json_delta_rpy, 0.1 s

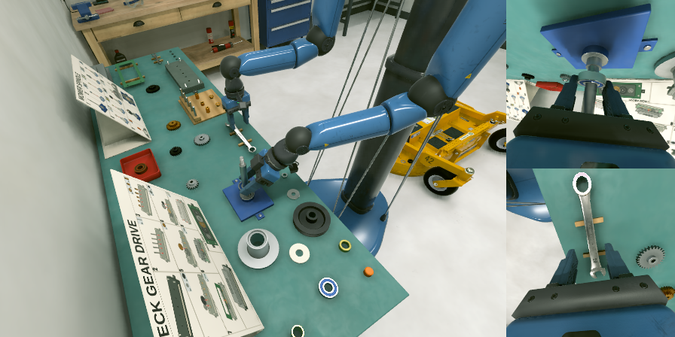R 421 -279 77, 0 0 -100, 100 1 0, 50. L 547 2 76, 64 -30 -71, 42 91 0, 46. Base. Camera 720 439 673, -28 -60 -75, -87 49 -7

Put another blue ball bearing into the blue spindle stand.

{"left": {"position": {"x": -0.3, "y": -0.1, "z": -4.6}, "grip": 0.38}}
